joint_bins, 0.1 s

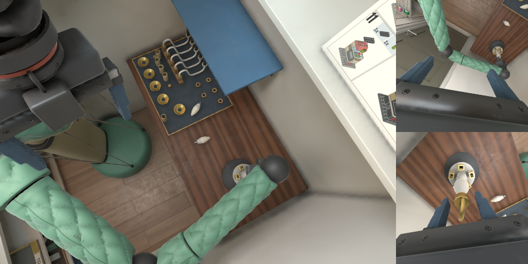R joints 63 49 -63 89 72 -95 -52, 859 -377 325, 0 0 -100, -100 5 0, 52. L joints 124 2 -72 91 126 -88 43, 464 -317 932, -6 -28 -96, 83 51 -20, 110. Torso joints 921. Base. Camera 601 -400 1215, 5 24 -97, 99 -11 2

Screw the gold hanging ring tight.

128 129 128 129 127 130 122 39 128 128 128 128 128 128 128 255 128 128 128 128
